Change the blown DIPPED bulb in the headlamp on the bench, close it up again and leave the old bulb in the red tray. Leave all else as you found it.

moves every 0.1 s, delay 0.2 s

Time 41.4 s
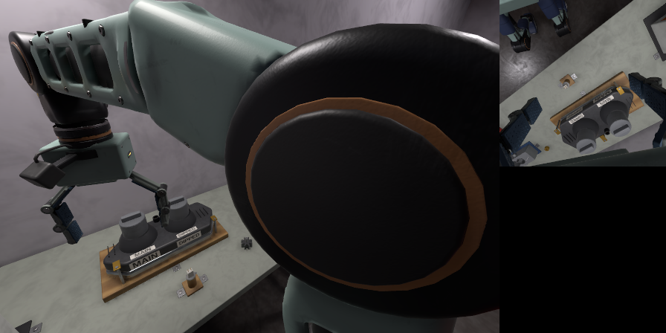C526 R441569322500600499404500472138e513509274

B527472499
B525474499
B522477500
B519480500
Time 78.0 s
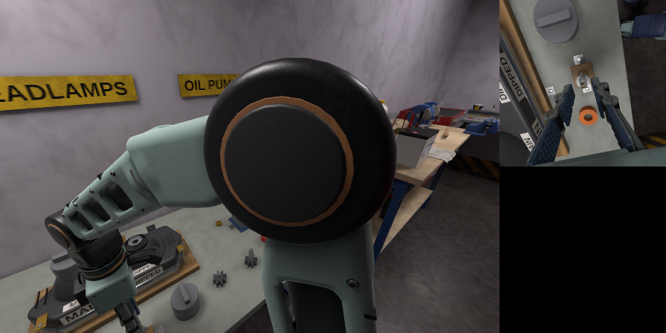C526 R438624311500600500561500421032e509511283

R500505500
hold
R500500500
R500499500500500500468
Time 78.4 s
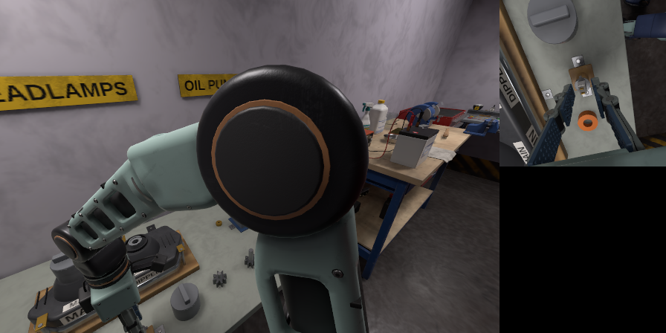C526 R438628310500600500561500421032e507511284

hold
hold
hold
hold
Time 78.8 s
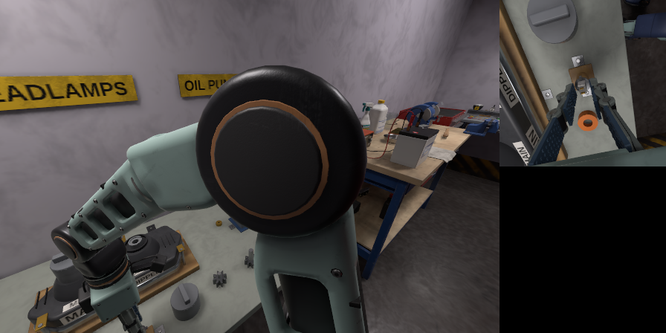C526 R438628310500600500561500421025e507511284

hold
hold
hold
R500484500
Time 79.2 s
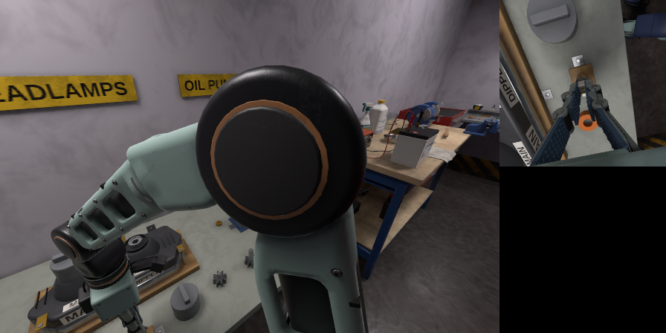C526 R438628310500600500561500421011e507511284

R500466500
R500452501
R499445503
R497441508
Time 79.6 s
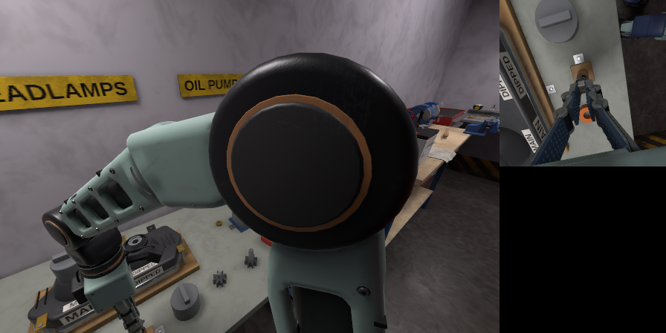C526 R438621310500600500561500421011e510510281

R494442514
R488452528
R482467541
R477484551499501500500
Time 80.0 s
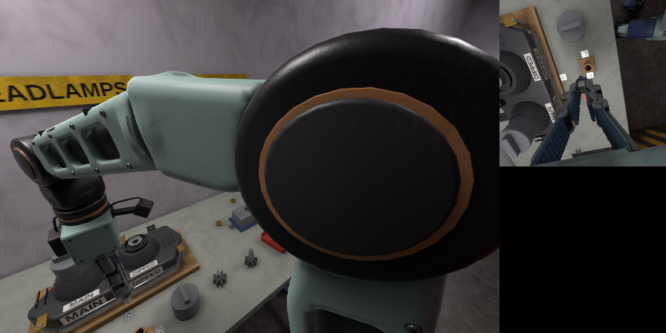C526 R435593315500600500562500421011e514509277

R475495555500501500500
R474501558
R474504557
R477511550
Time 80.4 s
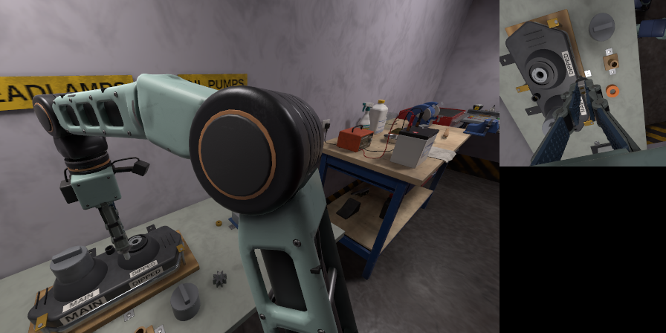C526 R426586337501600499561499421011e504514292

R482518540
R489526524
R496530510
R499526501
